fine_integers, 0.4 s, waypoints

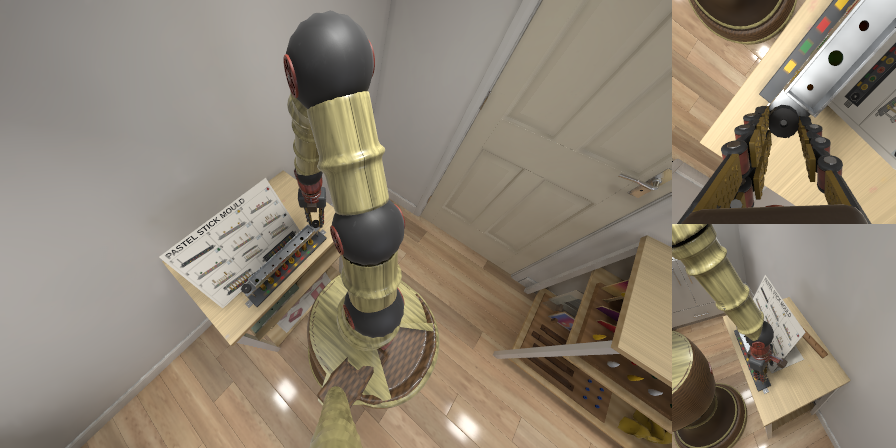R 407 -176 937, -1 0 -100, 74 67 0, 28. Base. Camera 21 139 1751, 34 -38 -86, -75 -67 0
40736,-17587,93673,-12713,-28665,15,2816,0,0,0

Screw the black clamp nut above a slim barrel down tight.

40372,-17764,93716,-20955,-23311,-8,69,6,-31,1
